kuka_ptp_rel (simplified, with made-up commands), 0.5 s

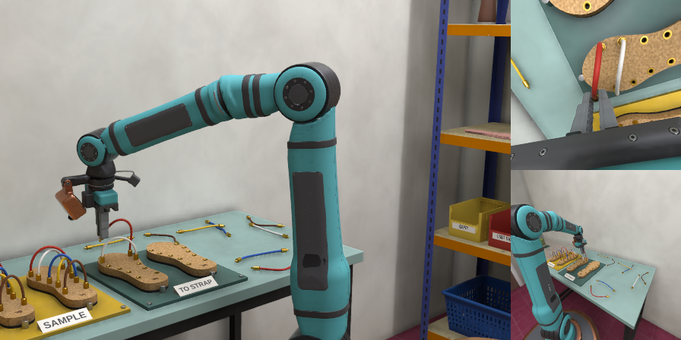R joints -30 -1 113 -6 65 -52, 571 268 102, 9 -5 -99, -99 10 -10, 10. Camera -980 1003 627, 77 -61 -21, -62 -79 1

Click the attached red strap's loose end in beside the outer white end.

PTP_REL {A1 -5.91, A2 -3.63, A3 2.15, A4 -9.02, A5 -0.20, A6 -29.79}
GRIP(0.3)
